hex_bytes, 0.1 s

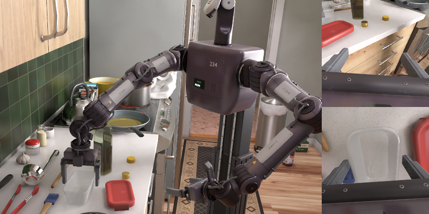R -257 666 1183, 0 100 -4, 100 0 -7, 110. L 108 657 1169, -65 30 70, 74 0 68, 110. Camera 718, 2 30 95, 100 -5 0

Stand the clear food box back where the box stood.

7FE7FD7BC800800800000800800800800800800000
